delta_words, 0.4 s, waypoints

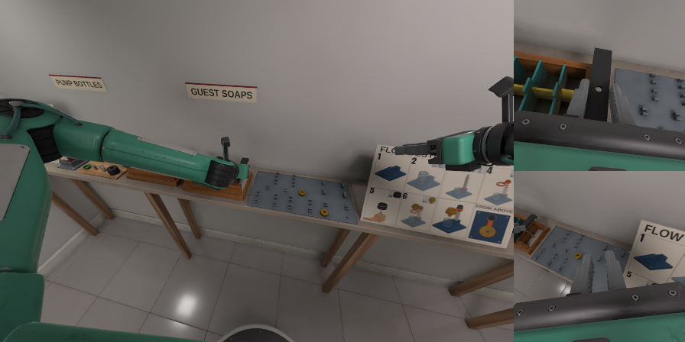R 359 229 350, -29 57 77, 94 0 35, 18. L -67 428 522, 18 57 80, 98 0 -21, 29. Base. Camera 1352, 0 65 76, 100 0 0

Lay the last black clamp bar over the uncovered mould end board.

R right 0 L down 6 near 1 close 29 B500500500
